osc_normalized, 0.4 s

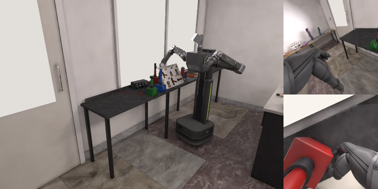R 264 -512 59, 67 47 -58, -46 -35 -82, 3, tips 12 28 90, 15 50 92, 5 37 63, -8 33 56, -18 33 50. L 377 352 351, 17 -31 -94, -98 -12 -14, 81, tips 13 10 103, 18 -89 104, 3 -90 105, -11 -90 102, -24 -88 86. Base. Camera 1854 1513 743, -50 -79 -34, -84 54 -1

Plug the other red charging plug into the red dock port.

[-0.011, 0.005, -0.001, 0.000, 0.000, 0.000, 0.96, 0.018, 0.007, 0.002, 0.000, 0.000, 0.000, 0.000, 0.000, 0.000, 0.000, 0.000, 0.000, 0.000, 0.000, 0.000, 0.002, -0.002, 0.000, 0.000, 0.000, 0.000, -1.00, 0.000, 0.000, 0.000, 0.000, 0.000, 0.000, 0.000, 0.000, 0.000, 0.000, 0.000, 0.000, 0.000, 0.000, 0.000, 0.000, 0.000, 0.000]
